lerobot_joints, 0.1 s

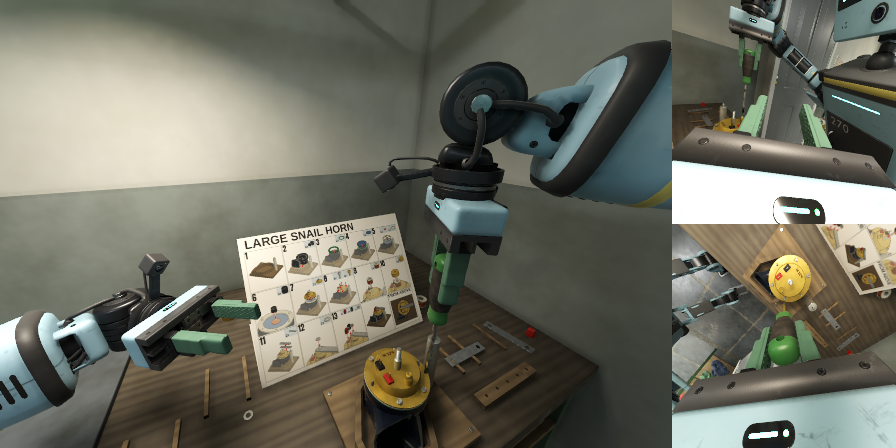R joints 150 31 -92 92 -62 102 -20, 485 -140 287, 1 1 -100, 99 -11 1, 31. L joints 99 55 -72 101 1 64 -92, 454 124 247, -30 -93 20, -95 30 0, 46. Torso joints 376. Base. Camera 218 0 469, 94 0 -34, 0 -100 0
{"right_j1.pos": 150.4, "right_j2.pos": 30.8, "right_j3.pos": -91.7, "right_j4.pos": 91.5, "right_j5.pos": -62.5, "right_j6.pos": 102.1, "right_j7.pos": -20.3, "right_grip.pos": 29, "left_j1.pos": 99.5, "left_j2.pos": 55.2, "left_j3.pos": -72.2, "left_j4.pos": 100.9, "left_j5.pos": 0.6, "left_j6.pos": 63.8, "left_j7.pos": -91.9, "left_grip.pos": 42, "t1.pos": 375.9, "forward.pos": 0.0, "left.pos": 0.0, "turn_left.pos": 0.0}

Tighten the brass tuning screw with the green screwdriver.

{"right_j1.pos": 148.6, "right_j2.pos": 29.8, "right_j3.pos": -88.1, "right_j4.pos": 90.0, "right_j5.pos": -63.7, "right_j6.pos": 105.3, "right_j7.pos": -43.5, "right_grip.pos": 0, "left_j1.pos": 99.4, "left_j2.pos": 55.2, "left_j3.pos": -72.2, "left_j4.pos": 100.9, "left_j5.pos": 0.6, "left_j6.pos": 63.8, "left_j7.pos": -92.0, "left_grip.pos": 42, "t1.pos": 376.2, "forward.pos": 0.1, "left.pos": -0.2, "turn_left.pos": 0.0}
